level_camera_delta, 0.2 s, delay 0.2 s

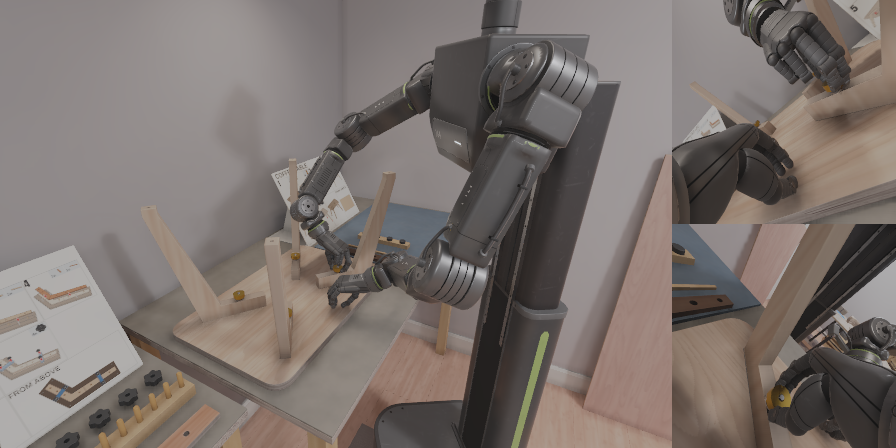R 0 535 931, 0 100 0, 93 0 -37, 20, tips 10 22 104, 18 55 105, 6 55 105, -8 36 48, -18 34 43. L 5 573 806, -34 94 8, 91 35 -22, 9, tips 13 -30 103, 17 -52 106, 3 -52 105, -11 -52 102, -23 -54 92. Base. Camera 605, 0 39 92, 100 1 0

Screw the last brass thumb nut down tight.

R499500500500514500485t508542475i498476489m498478489r500500500l500500500 L501510498499500500530t501530502i500500500m500500501r500500500l500500500 B500500500
